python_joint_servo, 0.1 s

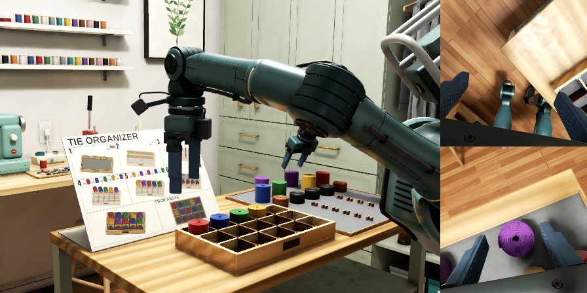R joints 68 88 -61 56 -102 67 15, 397 -789 94, 35 -36 -86, -72 -70 0, 68. L joints 125 27 -112 69 -60 97 -142, 533 183 242, 0 0 -100, 0 -100 0, 110. Torso joints 270. Base. Camera 289 1025 443, 21 -97 -16, -98 -21 2
right.servo_j([1.195, 1.529, -1.056, 0.976, -1.789, 1.164, 0.259])
right.gripper.move(0.068)
left.servo_j([2.180, 0.465, -1.952, 1.199, -1.043, 1.693, -2.478])
left.gripper.move(0.110)
torso.move(0.270)
base.move(0.000, 0.000, 0.000)

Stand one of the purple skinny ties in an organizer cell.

right.servo_j([1.186, 1.533, -1.061, 0.982, -1.783, 1.154, 0.264])
